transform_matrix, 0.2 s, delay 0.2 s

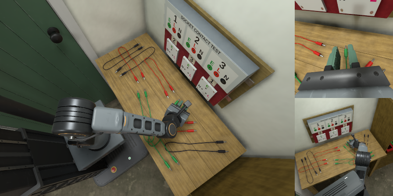R 525 -162 849, 82 28 -51, 34 -94 3, 23. Base. Camera 294 -270 1541, 15 33 -93, 82 -56 -7
matrix: 0.466 0.340 0.817 0.525 0.200 -0.940 0.277 -0.162 0.862 0.035 -0.506 0.849; gripper: 0.023
base: 0.000 0.000 0.000

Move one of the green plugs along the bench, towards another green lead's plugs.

matrix: 0.483 0.282 0.829 0.531 0.140 -0.959 0.245 -0.164 0.864 -0.002 -0.503 0.825
